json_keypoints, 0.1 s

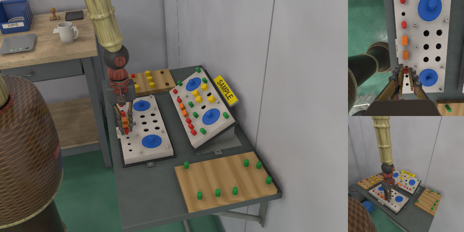R 399 164 80, -1 0 -100, 99 17 -1, 14. Base. Camera 547 -825 848, 2 80 -60, 100 -6 -4
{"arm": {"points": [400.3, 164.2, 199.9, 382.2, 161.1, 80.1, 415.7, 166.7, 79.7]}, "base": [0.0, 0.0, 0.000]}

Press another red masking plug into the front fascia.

{"arm": {"points": [401.4, 163.8, 192.1, 390.6, 161.4, 72.2, 410.5, 164.7, 72.0]}}
